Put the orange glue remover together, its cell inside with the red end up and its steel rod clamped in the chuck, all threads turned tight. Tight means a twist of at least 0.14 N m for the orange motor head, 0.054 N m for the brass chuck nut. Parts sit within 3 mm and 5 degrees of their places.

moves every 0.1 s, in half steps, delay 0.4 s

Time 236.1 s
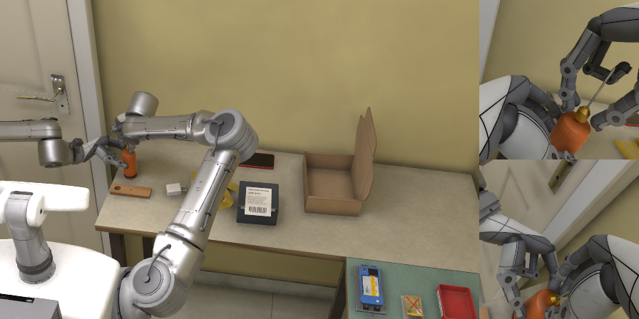C540 R431777589503600500444502583020t516532634i525568635m507569635r489544571e507701511 L429790589586550492490501400033t515474634i526424635m506425635r489453560e313732532

R503500499499478502500 Lt505458483
R502500501499488502500 Lt505458483
Lt505458483
Lt505458482
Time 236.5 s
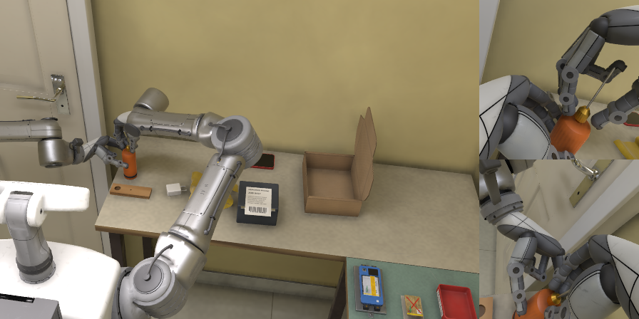C540 R431777589501600500424500565020t516532634i525568635m507569635r489544571e511708512 L429790589586550492490501400033t515474634i526424635m506425635r489453560e313732532

R501500498500500500500 Lt505458482
Rt500502500i500499500m500499500 Lt505458483
Rt501505500i500496500m500496500 Lt505458483
Rt501505500 Lt505458483
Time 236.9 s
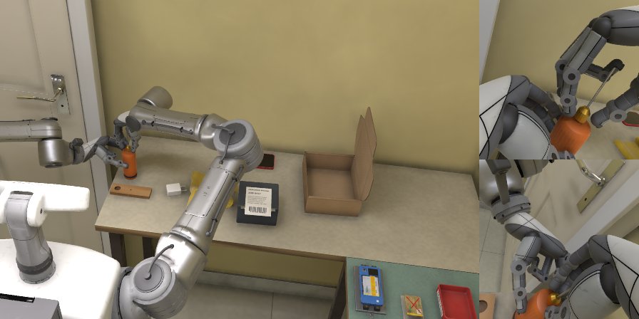C540 R431777589500600500421500561020t516532634i525568635m507569635r489544571e512710513 L429790589586550492490501400033t515474634i526424635m506425635r489453560e313732532

Rt501505500i500496500m500496500 Lt505458483
Rt501505500i500496500m500496500 Lt505458483
Rt500499500i500496500m500496500 Lt505458483
Ri500495500m500496500 Lt505458483
Rt501504499i500499500m499500500 Lt505458483
Rt501512497i499496498m499497498r500500499 Lt505458482
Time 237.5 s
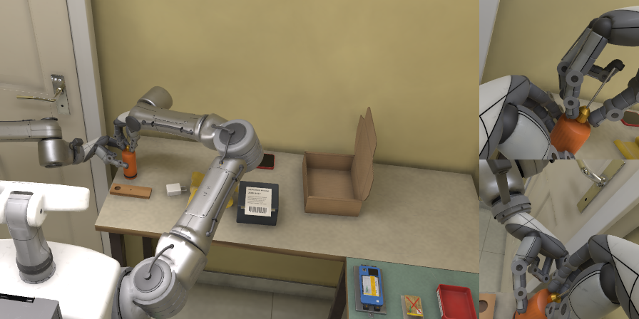C540 R431777589500600500421500561011t516537635i526564635m507564635r489544571e512710513 L429790589586550492490501400033t515474634i526424635m506425635r489453560e313732532

Rt502518495i498494497m499494497r500500497 Lt505458482
R501500498500504500500t502520493i498491496m500492496e494490499 Lt505458483
R500500500500524500500t502519493r500500497e487470494 Lt505458483
R498500499500546500500t501518493i498490496m500494497r500500497 Lt505458482
R498498499500566500500t501518494r500500497 Lt505458482
